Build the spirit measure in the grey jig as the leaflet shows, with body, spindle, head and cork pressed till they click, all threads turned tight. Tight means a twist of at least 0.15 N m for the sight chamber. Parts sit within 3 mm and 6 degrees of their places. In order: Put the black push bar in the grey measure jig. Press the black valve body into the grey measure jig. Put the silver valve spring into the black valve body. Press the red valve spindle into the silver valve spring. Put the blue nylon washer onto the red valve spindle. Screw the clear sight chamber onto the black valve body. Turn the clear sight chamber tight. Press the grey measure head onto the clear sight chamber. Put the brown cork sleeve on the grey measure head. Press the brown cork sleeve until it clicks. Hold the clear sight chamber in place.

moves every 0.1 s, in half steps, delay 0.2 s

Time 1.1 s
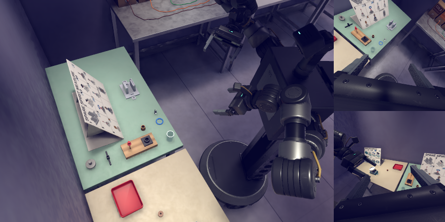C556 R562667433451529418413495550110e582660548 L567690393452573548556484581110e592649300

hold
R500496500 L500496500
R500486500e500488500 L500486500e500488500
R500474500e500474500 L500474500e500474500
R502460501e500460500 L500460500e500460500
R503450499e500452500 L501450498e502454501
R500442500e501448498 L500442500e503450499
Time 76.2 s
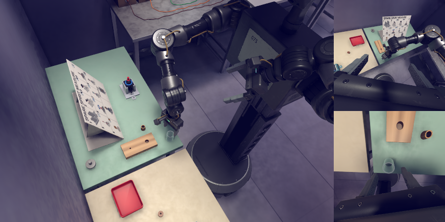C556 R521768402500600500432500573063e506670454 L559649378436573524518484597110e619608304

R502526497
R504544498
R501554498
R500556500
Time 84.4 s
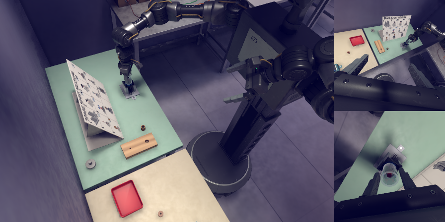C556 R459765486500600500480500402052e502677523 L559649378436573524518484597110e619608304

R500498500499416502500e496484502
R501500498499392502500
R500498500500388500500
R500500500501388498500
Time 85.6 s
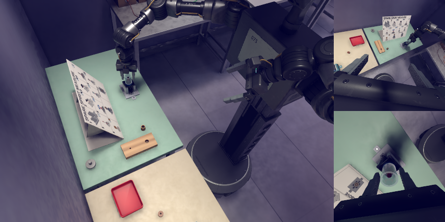C556 R459765486500600500600500506052e500669522 L559649378436573524518484597110e619608304

R500498500499388502500
R500498500499388502500
R500500500500388500500
R500500500500386500500
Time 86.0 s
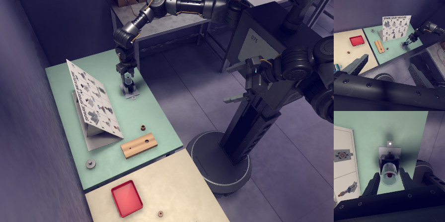C556 R459765485500600500566500575052e499665521 L559649378436573524518484597110e619608303

R500500500500388500500e493480488
R500500500500386500500
R500498500500386500500e499488494
R500498500500388500500
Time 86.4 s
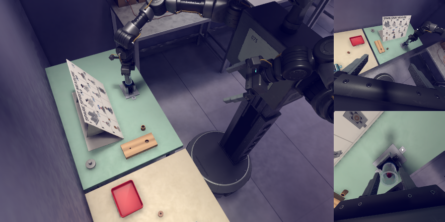C556 R459765486500600500495500600052e498662519 L559649378436573524518484597110e619608303

R500500500500388500500e502502501
R500500500499388502500
R502500501500388500500e499502502
R500498500500388500500e500500500
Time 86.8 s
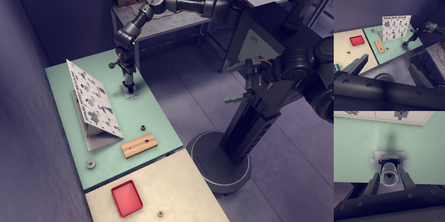C556 R459765485500600500426500567052e498660518 L559649378436573524518484597110e619608304

R500502500500388500500
R500502500500388500500e502504501
R499498497500394500500
R502500501500430500500
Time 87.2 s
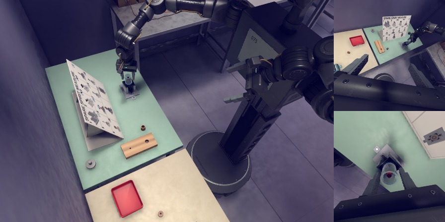C556 R459765486500600500400500496052e498660518 L559649378436573524518484597110e619608304

R500500500500470500500
hold
hold
hold
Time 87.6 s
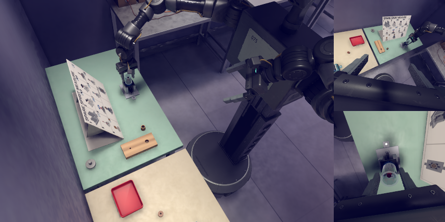C556 R459765486500600500415500448052e498659518 L559649378436573524518484597110e619608303

R500498500500500500460
R500498500500500500460
R502500501500500500460
R500500500500500500490
R500500500500524500490
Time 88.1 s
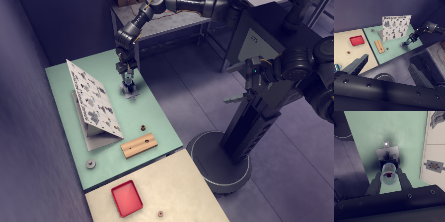C556 R459765486500600500415500448040e498659518 L559649378436573524518484597110e619608303

R500502500500568500490
R500502500500606500500
R500504500500620500500
R500504500498622499500
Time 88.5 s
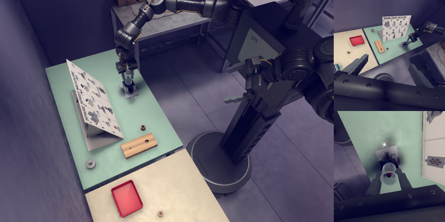C556 R459765486500600500406500465040e498660519 L559649378436573524518484597110e619608303

R500504500500620500500
R500506500500622500500
R500506500498620499500
R500504500500622500500
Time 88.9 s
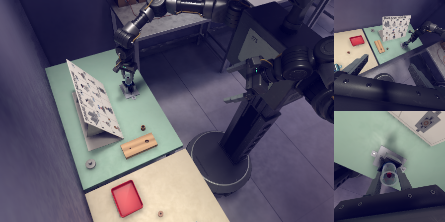C556 R459765486500600500411500545040e499665520 L559649378436573524518484597110e619608303

R500504500500622500500
R500504500500622500500e504516505
R500504500500620500500
R500504500500622500500
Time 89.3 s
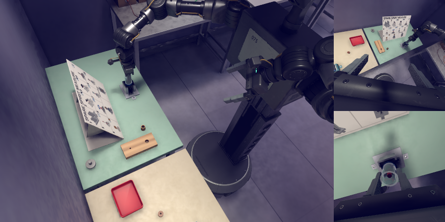C556 R459765486500600500473500596040e500669522 L559649378436573524518484597110e619608303

R500504500500622500500
R500504500500622500500
R500504500500620500500
R500504500500622500500
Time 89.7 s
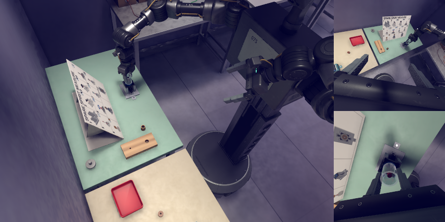C556 R459765486500600500553500585040e501673523 L559649378436573524518484597110e619608304

R500504500500620500500e503504502
R500504500500620500500
R500504500500620500500e500496500
R500504500500620500500
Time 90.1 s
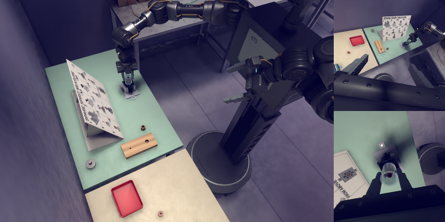C556 R459765486500600500598500518040e501676523 L559649378436573524518484597110e619608304

R500504500500620500500e500500500
R500504500500622500500e500500500
R500504500500622500500e500498500
R500504500500620500500e500500500
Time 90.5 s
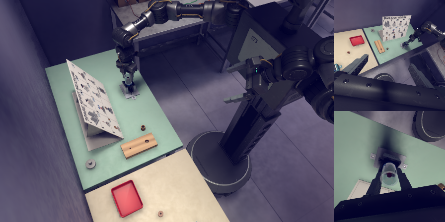C556 R459765486500600500580500440040e501676523 L559649378436573524518484597110e619608304

R500504500500622500500
R500504500500596500512
R500504500500550500500
hold
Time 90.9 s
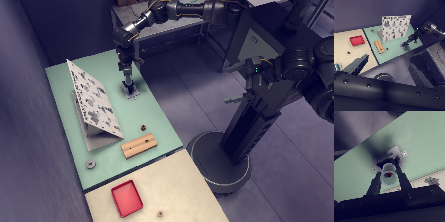C556 R459765486500600500509500400040e501676523 L559649378436573524518484597110e619608304

R500502500500502500500
R502500501500476500500
R502498501500436500500
R500498500500402500500
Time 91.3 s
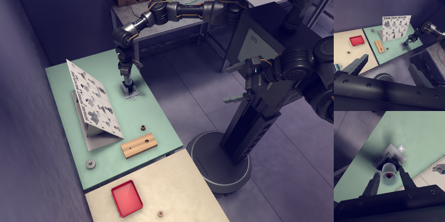C556 R459766485500600500486500401052e502677523 L558649378436573524518484597110e619608304

R498498499500388500500e497480498
R501500498500386500500
R500500500500388500500
R502500501500388500500
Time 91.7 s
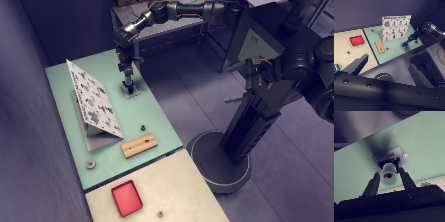C556 R459766486500600500542500409052e501675523 L559649378436573524518484597110e619608304

R500500500500386500500e494478494
R500500500500386500500
R500498500500388500500
R500500500500386500500
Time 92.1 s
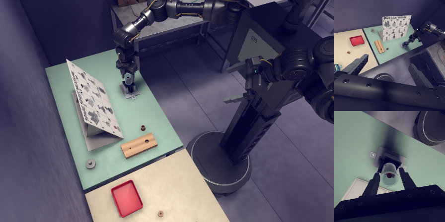C556 R459766486500600500594500465052e500671522 L559649378436573524518484597110e619608304

R500500500500386500500
R500500500499388502500
R500498500499388502500e497476498
R502500501500388500500
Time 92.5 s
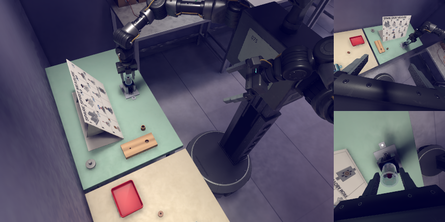C556 R459766486500600500591500541052e499668521 L559649378436573524518484597110e619608303

R500498500500386500500
R501498498500386500500
R501500498500386500500
R500500500500386500500
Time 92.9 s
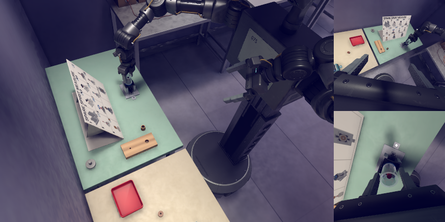C556 R459766486500600500536500593052e499664520 L559649378436573524518484597110e619608304

R499500502500386500500
R500498500499388502500e499496502
R500500500499388502500
R502500501500388500500e501504503
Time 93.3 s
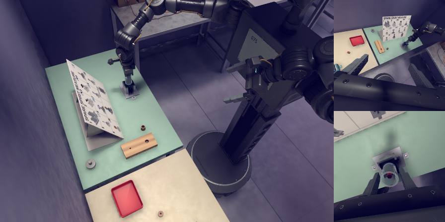C556 R459766486500600500459500591052e498661518 L559649378436573524518484597110e619608304

R500500500500388500500
R500500500500388500500e500502500
R498498499500386500500e500504500
R500500500500388500500
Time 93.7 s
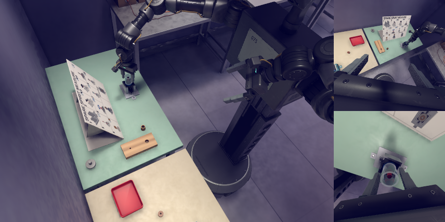C556 R459766486500600500407500537052e498661518 L559649378436573524518484597110e619608304

R502500501500386500500
R500500500500408500500
R501498498500452500500
hold
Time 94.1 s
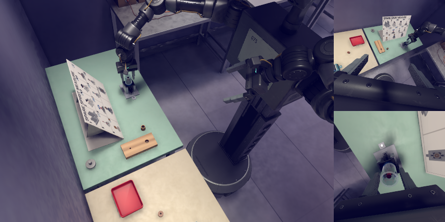C556 R459766486500600500408500461052e498660518 L559649378436573524518484597110e619608304

hold
hold
R499500502500500500495
hold
hold
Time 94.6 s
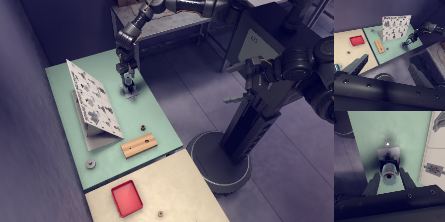C556 R459766485500600500418500442052e498659517 L559649378436573524518484597110e619608304

R501500498500500500495
hold
R500500500500500500495
hold
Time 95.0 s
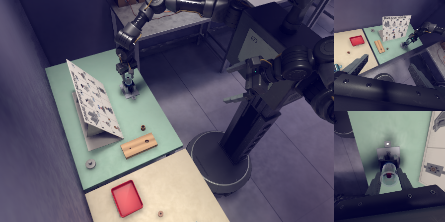C556 R459766486500600500419500442042e498659517 L559649378436573524518484597110e619608304

hold
R500500500500524500500
R500502500500566500495
R500502500500600500500
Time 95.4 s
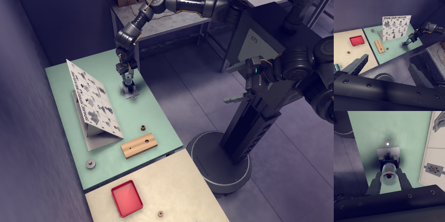C556 R459766485500600500419500442040e498659517 L559649378436573524518484597110e619608304

R500502500500614500500
R500504500500616500500
R500504500500616500500
R502504501500618500500
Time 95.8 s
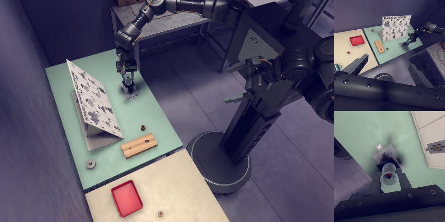C556 R459766485500600500400500496040e498662519 L559649378436573524518484597110e619608304

R502504501500616500500
R502504501500616500500
R502504501500616500500
R502504501500616500500
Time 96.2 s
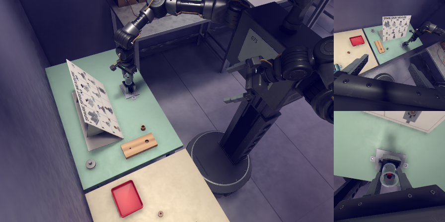C556 R459766485500600500428500569040e499666521 L559649378436573524518484597110e619608304

R502504501500618500500
R500504500500614500500
R500504500500614500500
R500504500500616500500
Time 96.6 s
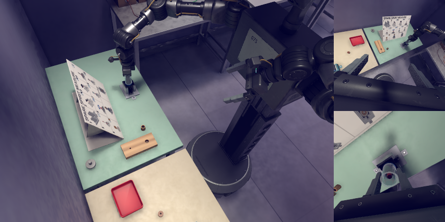C556 R459766486500600500499500600040e500671522 L559649378436573524518484597110e619608304

R500504500500616500500e505512503
R500504500500616500500
R500504500500614500500
R500504500500616500500
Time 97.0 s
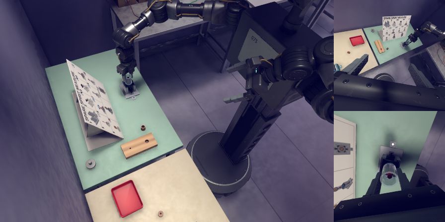C556 R459766486500600500571500571040e501674523 L559649378436573524518484597110e619608304

R500504500500616500500e501506498
R500504500500616500500
R500504500500616500500e500498500
R500504500500614500500
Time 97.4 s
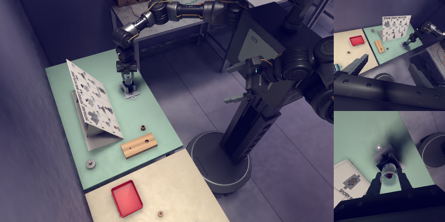C556 R459766486500600500600500499040e501676523 L559649378436573524518484597110e619608304

R500504500500618500500e502500501
R500504500500594500500
R502504501500552500500e498494499
hold
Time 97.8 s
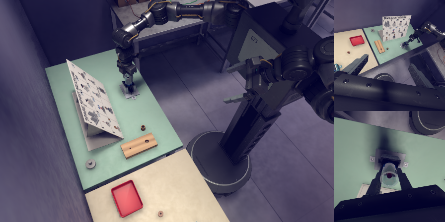C556 R459766485500600500570500429040e501677523 L559649378436573524518484597110e619608304

hold
R502502501500504500500
hold
hold
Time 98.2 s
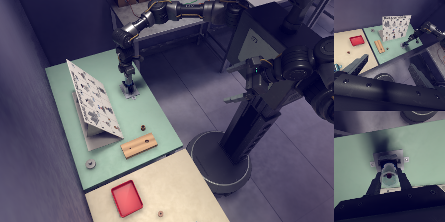C556 R459766485500600500553500415040e501676523 L559649378436573524518484597110e619608304

R502502501500502500511
hold
hold
hold
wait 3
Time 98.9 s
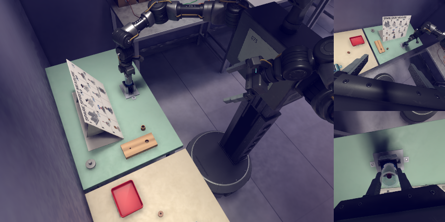C556 R459766485500600500553500415040e501676523 L559649378436573524518484597110e619608304

hold
R498500499500494500500
R498500499500456500500
R501500498500414500500
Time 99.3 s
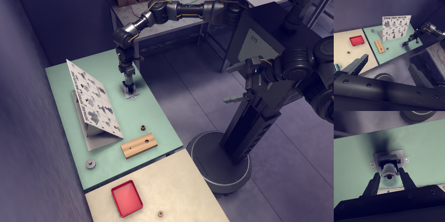C556 R459767486500600500552500415051e501676523 L559649378436573524518484597110e619608304

R501498498500390500500
R500498500500386500500
R500498500500386500500
R500500500500384500500e494480494
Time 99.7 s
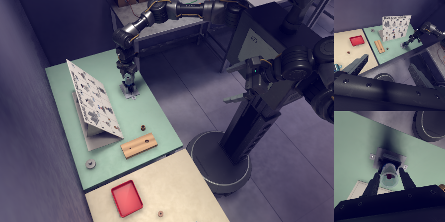C556 R459767485500600500590500457051e501674523 L559649378436573524518484597110e619608304

R500500500500386500500
R500500500500384500500
R500500500500386500500
R500498500500392500500
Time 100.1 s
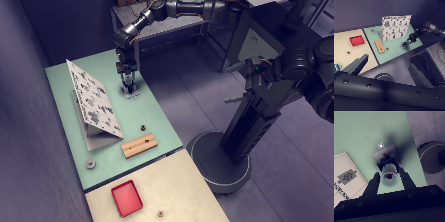C556 R459767485500600500594500534051e500671521 L559649378436573524518484597110e619608303

R500500500499428502500
hold
hold
hold
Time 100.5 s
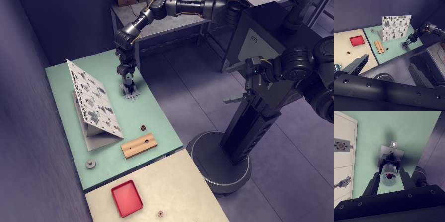C556 R459767486500600500557500582051e499668521 L559649378436573524518484597110e619608303

R500486500
R500472500
R500446500e498462511
R502426501501500498487
R501408498
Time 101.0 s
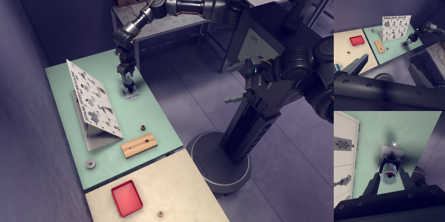C556 R459764485500600500557501582051e500667522 L558649378436573524518484597110e619608303

R501402498e501434513
R500404500e504430512
R500414500e506432506
R500436500e504450500
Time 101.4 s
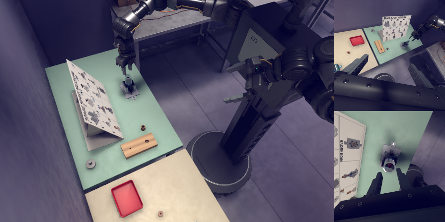C556 R459748485500600500557500582038e500656525 L559649378436573524518484597110e619608304

R500458500
R500480500
R500494500
hold
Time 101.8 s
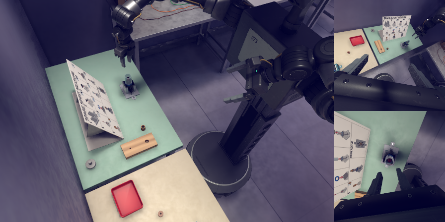C556 R459734486500600500557500582038e501645525 L559649378436573524518484597110e619608304

hold
hold
B501500503
B504500512
B508500525
